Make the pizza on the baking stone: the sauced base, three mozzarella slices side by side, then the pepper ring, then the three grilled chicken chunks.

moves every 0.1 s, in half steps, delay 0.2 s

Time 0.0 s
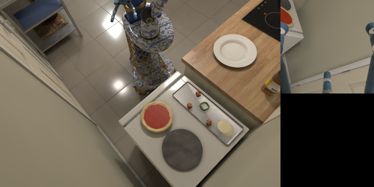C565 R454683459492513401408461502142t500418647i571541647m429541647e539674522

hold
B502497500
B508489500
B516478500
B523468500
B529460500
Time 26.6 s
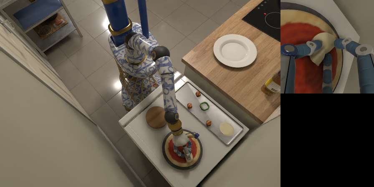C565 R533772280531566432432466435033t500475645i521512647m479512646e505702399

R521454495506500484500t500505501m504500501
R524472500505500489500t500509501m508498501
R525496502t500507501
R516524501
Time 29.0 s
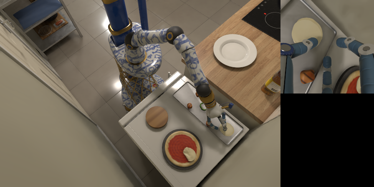C565 R586765319544566439434477428040t500472647i524514647m476514647e525697425

R523536520
R506524506
hold
hold
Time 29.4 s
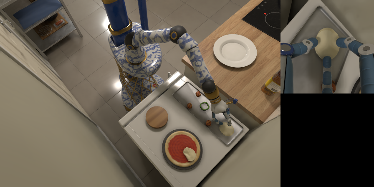C565 R594772326544566439435477428040t500472647i524514647m476514647e529701430

R500498500
hold
R504500498499500502500
R505502496
R505506496
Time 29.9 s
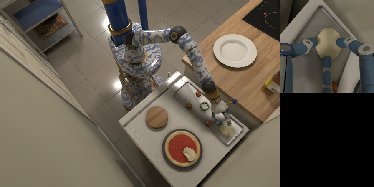C565 R594773326544566439435477428040t500472647i524514647m476514647e529702430

R503510495
R502512497
R500510500
R500498500
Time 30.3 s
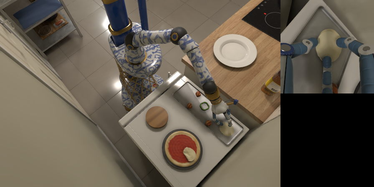C565 R595774325544566439435477428040t500472647i524514647m476514647e531704429

hold
hold
Rm499500500
hold
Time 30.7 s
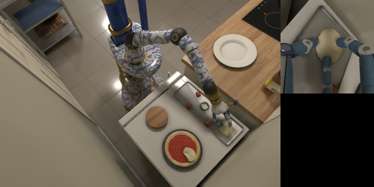C565 R595774324544566439435477428040t500472647i524514647m476514647e531704429

hold
R499502504
R498504511
R496504524502498501500
R493502536m498499500
R493502543m497499500
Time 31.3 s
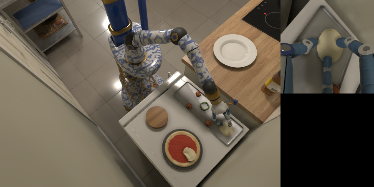C565 R595775325544566439435476428040t500472647i524514647m477515646e530703430

R491500542500502500500
R495494526
R498488506
R497488483501500503500
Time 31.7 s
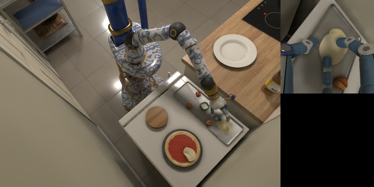C565 R594775334544566439435477428040t500472647i524514647m476514646e528697434

R494488469499500504500m501500500
R491496463497500505500
R491504463497500505500
R495510475498500503500
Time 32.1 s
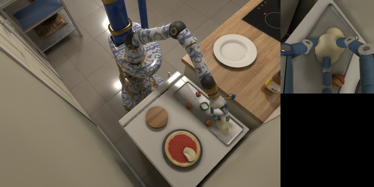C565 R593773332543567439435476428041t500472647i524514647m475514646e529698434

R498516489
R499518497
R500520500
R500516500
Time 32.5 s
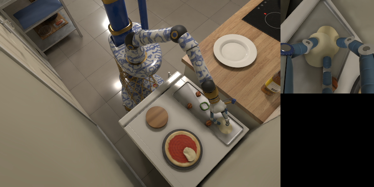C565 R592775326541567438436473428040t500472647i524514647m476514646e530702431

Rm495499502
Rm493499503
Rm491499503
Rt500510500m504494501
Rt500507502
Rt500507502m504494501
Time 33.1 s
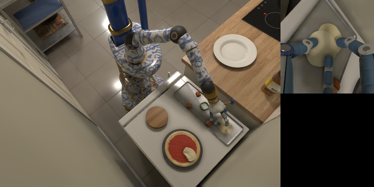C565 R591776326541566438436472428037t500472647i524514647m481515645e530702431

Rt500510500m504493501
Rt500511499m504494501
Rm505494500
Rm503495501
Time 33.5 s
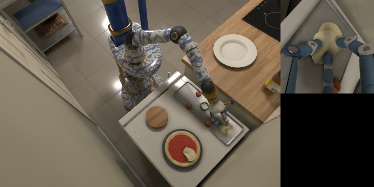C565 R592777326541566438436473428027t500481648i524514647m487511646e530702430

hold
hold
hold
R500494500
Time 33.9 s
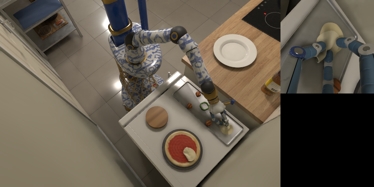C565 R592777326541567438436472428018t500488648i524514647m492508647e530702430

R500484500
R497466498m500497499
R493450496
R489440495
R480438491
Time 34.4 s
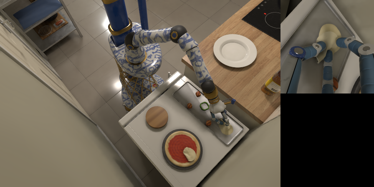C565 R591774326541567438436473428019t500488648i524514647m491508648e530701431

R456450480499502502500
R432466472e471466490
R418482464499502502500
R407494459498504503500
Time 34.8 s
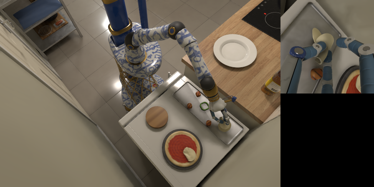C565 R586762324541567438436472429018t500489647i524514647m490507647e527695432

R401500458499504504500
R401502458501504503500
R402500459501504503500
R402500459499504504500
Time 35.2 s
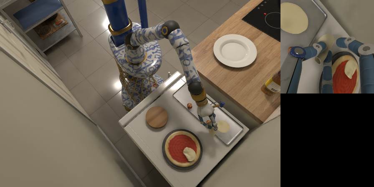C565 R567760316538567436435470430018t500489647i524514647m490507647e517688426

R402500459498504503500e455484467
R402502459499504502500
R402502459501504503500
R401502458499504504500
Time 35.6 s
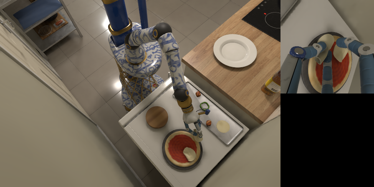C565 R547760307535567434434468432018t500489647i524514647m490507647e507683419

R407510462
R417522466499502502500
R440540474e473514465
R464552485
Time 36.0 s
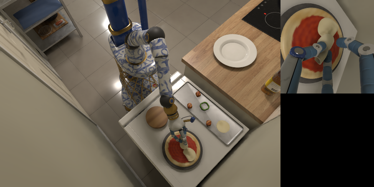C565 R526761298532567433433466434018t500489647i524514647m490507647e497682411

R484548494
R491534499
R499518502
hold
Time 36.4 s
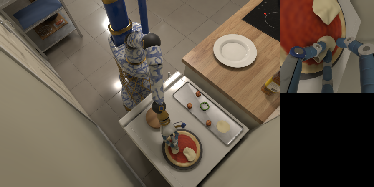C565 R517770294531567432432466435018t500489647i524514647m490507647e493685405

hold
hold
R501498498t500490499i493496499m491503499
R502492494t500482498i498498499m484507499
R507476486502500494500t500478498i501500500m480509499
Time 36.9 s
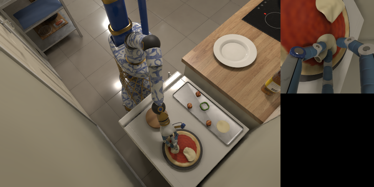C565 R517772294531567432433465435017t500489647i524514647m491507647e492686404

R514462478505500489500t500487499i504502500m482509499
R517454482507500486500t500497501m491505500
R519458493507500486500t500503501m501500501
R522474500504500491500m505498501
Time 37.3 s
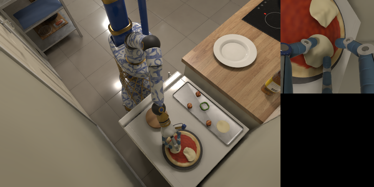C565 R519768292534567433431469434043t500469645i523513647m474514646e493686404

R525496502501500496500
R518524502
R506540502
R500538500
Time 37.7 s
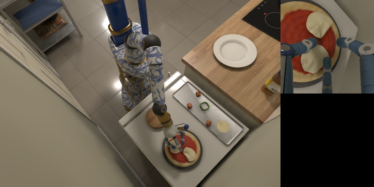C565 R523762291538567436429476433041t500471646i524514647m474515646e493686404

R500526500
hold
R500496500
R507478497
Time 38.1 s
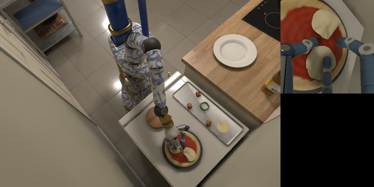C565 R524770291538566436429476433041t500472646i524514647m475514646e493688402

R518464495501500498500
R543466486502500494500
R567478475503500492500
R578492470504500491500
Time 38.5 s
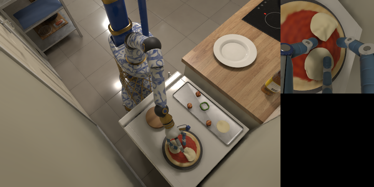C565 R526766291539566436429477433041t500472646i524514647m476514646e494688403

R576498474504500491500
R556506482
R533516486501500496500
R513512494
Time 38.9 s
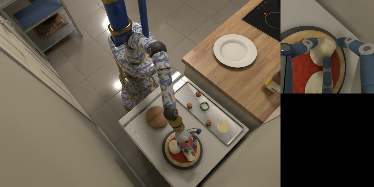C565 R541763285543566438428483433041t500472646i524514647m476514646e501696400

R504504498498500499500
R500498500
hold
hold
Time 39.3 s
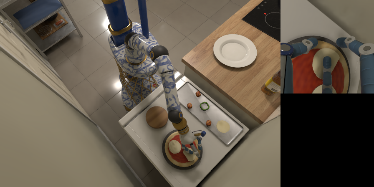C565 R545765284544565438428485433041t500472646i524514647m476514646e503700398

R498504499
R499508497
R499510497
R501510498499500497500
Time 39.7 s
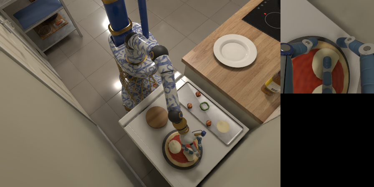C565 R545766284544565438428484433041t500472646i524514647m476514646e502700398

R500512500
R500512500
R500512500
R500512500
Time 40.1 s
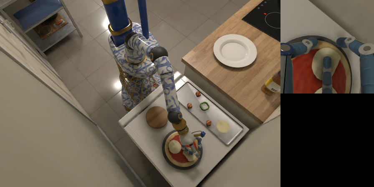C565 R545768283544565438427485433041t500472646i524514647m476514646e502701397

R500512500
R500498500m499500501
hold
Rm498499501
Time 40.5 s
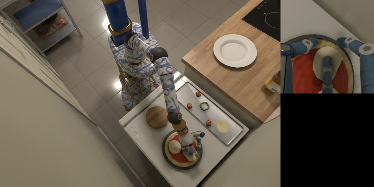C565 R545770283544564438427485433040t500472646i524514647m477514646e502702397

hold
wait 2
R502502501
R503504502
R507504507
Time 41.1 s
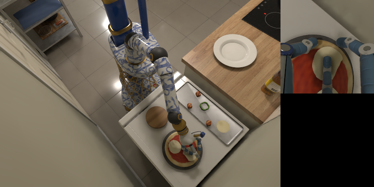C565 R545770283544565438427485433040t500472646i524514647m476514647e502702397

R511504509m498499500
R512504511
R514504512m496497501
R514502512
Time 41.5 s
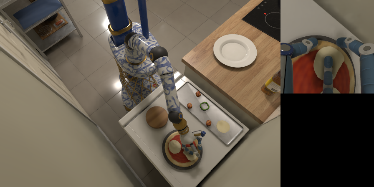C565 R546770284544564438427485433040t500472646i524514647m478516646e502701397

R511502509m495496501
R508502506m494495501
hold
Rm493494501
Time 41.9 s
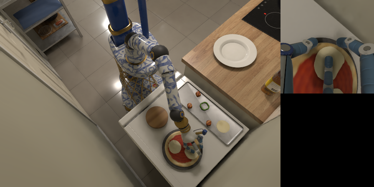C565 R548770286544564437427485433040t500472646i524514647m478517646e503700399

hold
R502504501m493494500
R499504502m493493500
R498504503
R495504504m492494501
R492504504m491495501
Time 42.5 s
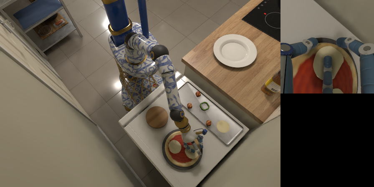C565 R548770286544564437428484433039t500472646i524514647m478514646e503700399

R493504503
R493502503m490498502
R496498502m489499502
R497492501m489500502
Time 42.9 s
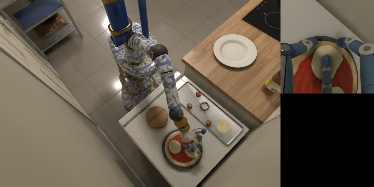C565 R547770287544564438428485433038t500472646i524514647m478510645e502699399

Rm489502502
Rm491503502
Rm493504502
Rm494504502
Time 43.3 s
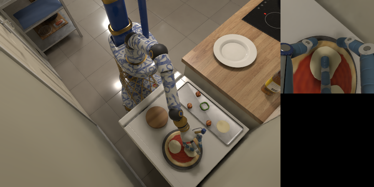C565 R547769287544564438428485433041t500472646i524514647m474510646e502698399

R498498499m494505502
R503484502m495505502
R514470507499498502500m495506501
R544470525498494503500m501503500
R573482539497490505500m505500499
R590492549496486507500m506498499
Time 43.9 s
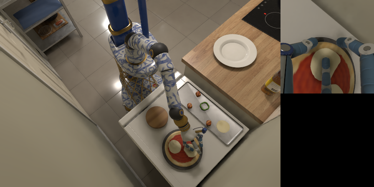C565 R548766288544565438428485432045t500472646i524514647m469515648e503697401

R594498551494484508500m505498499
R596500555496484509500
R597500556496484509500
R599502554496484507500e549522535
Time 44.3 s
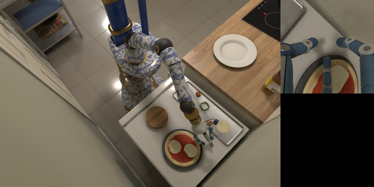C565 R565764297547565440435479427042t500472646i524514647m474515647e510697407

R594506551496486507500
R584520547496488507500
R570536540497490505500
R544542525
